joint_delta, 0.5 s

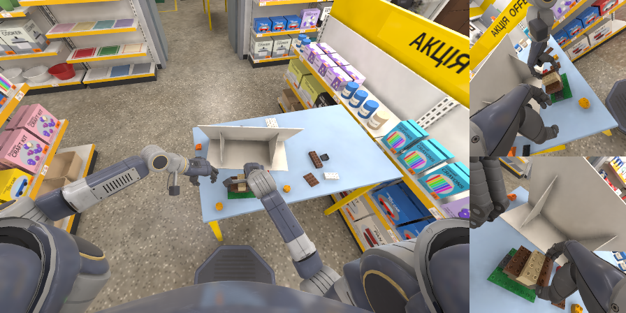R joints -10 -1 -19 101 -18 -66 29, 428 -58 848, 1 0 -100, 100 4 1, 57, tips 15 10 124, 25 82 125, 7 82 125, -10 43 56, -22 42 51. L joints 64 61 -109 102 77 -47 -33, 400 120 893, 0 0 -100, -34 94 0, 42, tips 15 -18 124, 23 -75 125, 6 -76 125, -10 -40 66, -22 -39 59. Torso joints 664. Base. Head 0 56. Camera 102 1 1513, 56 0 -83, 0 -100 0

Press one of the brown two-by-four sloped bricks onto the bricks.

R500497500477499512504485t503535493i498482497m499484496r500500500l500500500 L501504504489530493459502t500502500i500497500m500498500r500500500l501500499 T499 B500500500
